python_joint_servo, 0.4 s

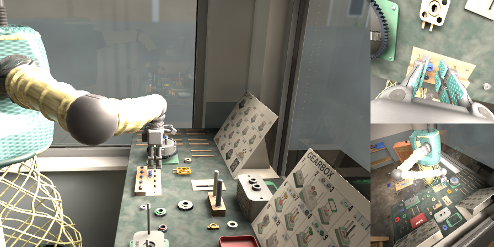R joints 113 86 53 134 -99 -79 77, 475 -409 65, -1 0 -100, -46 -89 1, 25. Torso joints 693. Base. Camera -70 -1436 640, 52 79 -33, 84 -54 3
arm.servo_j([1.974, 1.495, 0.920, 2.345, -1.721, -1.382, 1.336])
arm.gripper.move(0.025)
torso.move(0.693)
base.move(0.000, 0.000, 0.000)

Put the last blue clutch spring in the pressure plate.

arm.servo_j([1.964, 1.490, 0.910, 2.342, -1.734, -1.367, 1.341])
